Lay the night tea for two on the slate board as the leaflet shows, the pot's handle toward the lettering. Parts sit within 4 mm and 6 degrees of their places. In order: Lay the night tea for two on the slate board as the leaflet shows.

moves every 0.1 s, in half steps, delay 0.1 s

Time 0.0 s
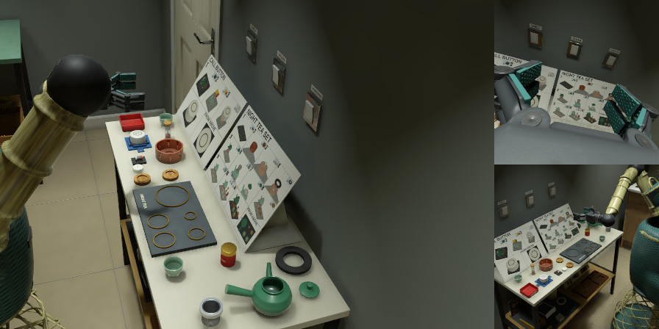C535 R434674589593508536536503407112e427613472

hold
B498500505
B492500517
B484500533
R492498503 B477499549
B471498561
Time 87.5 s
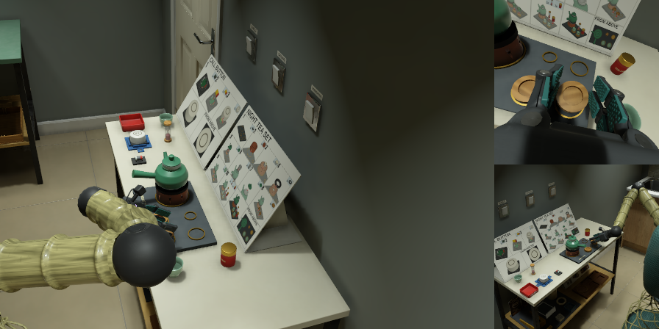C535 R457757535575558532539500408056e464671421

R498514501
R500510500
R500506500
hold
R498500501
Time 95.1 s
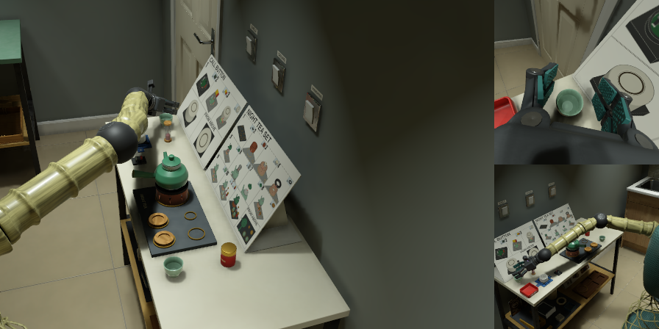C535 R437753711536551578591500459073e423695549

hold
hold
hold
R498514497
R498528497
R499532498
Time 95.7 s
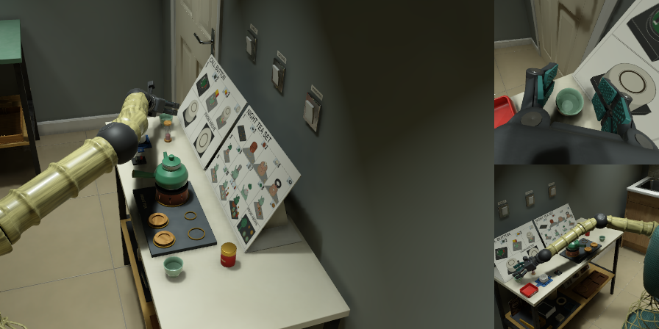C535 R437756710536551578591500459073e424696549

R497526499
R497516499
R500510500
R502506499
hold
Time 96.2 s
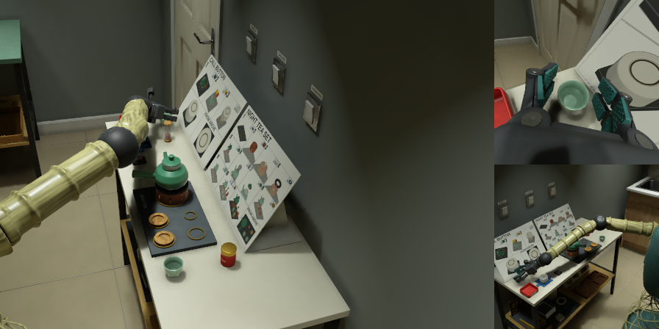C535 R437761710536551578591500459073e424699549

hold
R498498501500500500472
hold
R500500500
hold
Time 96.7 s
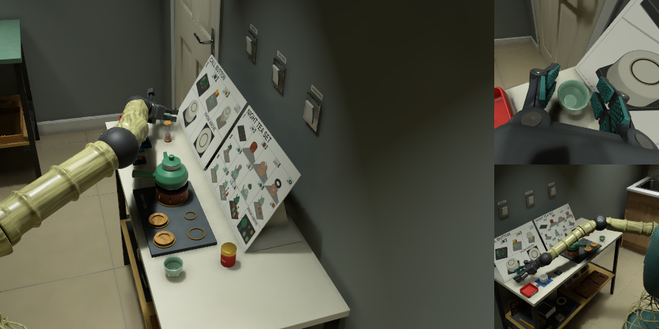C535 R437761710536551578591500459054e424699549

hold
hold
R500488500
R501472497
R499446487
R496428474500502500500
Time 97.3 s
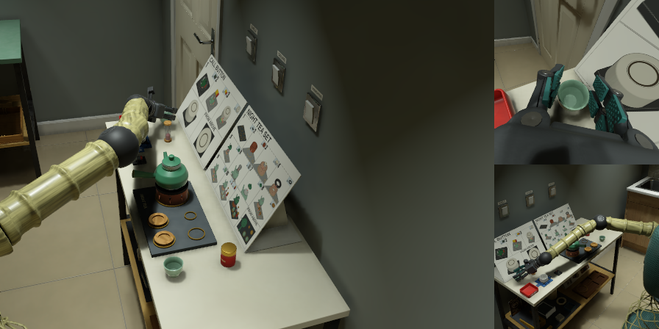C535 R437757710536551578591500458054e425695548

R495420451
R494424430500504500500
R492434415498504501500
R491446407498504501500
R490458402498504501500
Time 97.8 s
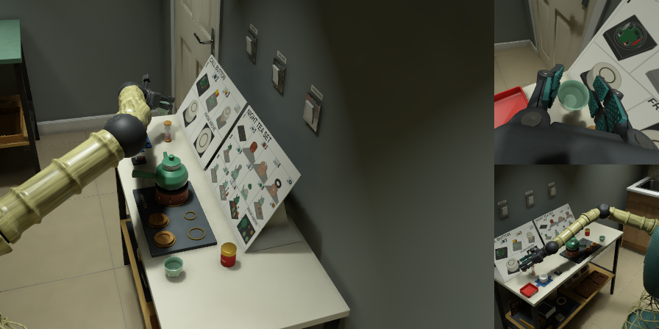C535 R435738693538551577590500456054e435676532

R490466398498506501500
R491472395498506501500
R491474395500506500500
R492476394500506500500
R495478394498506501500e524454421
